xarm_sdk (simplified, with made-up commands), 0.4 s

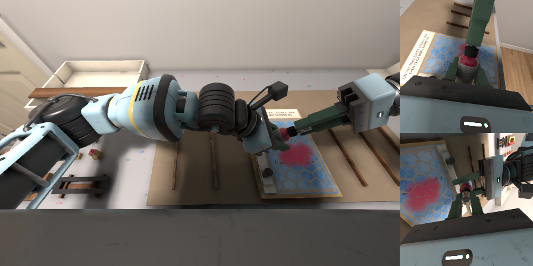R 392 -229 139, 1 73 -68, 0 68 73, 19. L 390 -204 87, 0 -84 -55, -100 0 -1, 34. Base. Head 0 57. Camera 208 0 399, 54 0 -84, 0 -100 0
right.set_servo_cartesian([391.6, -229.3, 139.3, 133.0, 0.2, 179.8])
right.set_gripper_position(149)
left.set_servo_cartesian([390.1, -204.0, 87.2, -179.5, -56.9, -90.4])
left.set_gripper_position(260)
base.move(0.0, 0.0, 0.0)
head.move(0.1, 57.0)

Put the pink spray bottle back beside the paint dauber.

right.set_servo_cartesian([391.8, -230.1, 140.1, 133.0, 0.2, 179.8])
right.set_gripper_position(0)
left.set_servo_cartesian([390.4, -202.6, 87.1, -179.5, -57.0, -90.2])
left.set_gripper_position(445)
base.move(-0.1, -0.1, 0.0)
